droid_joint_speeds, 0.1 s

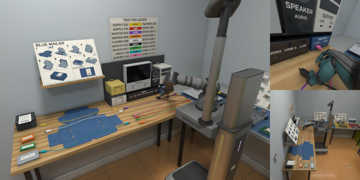R joints -59 74 -57 114 -24 -21 144, 563 2 24, 50 28 -82, 50 -87 1, 18, tips 14 18 90, 14 61 91, 5 37 62. Torso joints 578. Base. Camera -615 1004 753, 78 -47 -40, -52 -85 -1

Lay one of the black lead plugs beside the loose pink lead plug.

[-0.10, 0.02, -0.02, 0.13, 0.06, -0.07, 0.00, 0.78, 0.000, 0.000, 0.000, 0.000, 0.000, 0.000, 0.000, 0.000, 0.000, 0.003, 0.000, 0.000, 0.00]
